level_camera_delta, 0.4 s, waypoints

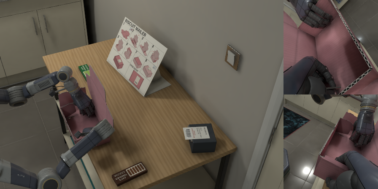R -260 1244 1077, -21 97 -10, -41 0 91, 5, tips 15 45 122, 20 65 125, 4 66 124, -13 66 121, -28 66 109. L -305 1255 1315, 7 97 23, -63 -13 76, 11, tips 15 -30 126, 20 -41 113, 4 -70 124, -12 -73 122, -28 -74 109. Base. Camera 2092, 0 65 76, 100 0 0

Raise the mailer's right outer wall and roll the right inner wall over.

R500521498499501501495t505530483i500482494m500493498r501495499l501499500 L499502500501500500489t503493498i500506496m500499500r500500500l500500500 B500500500
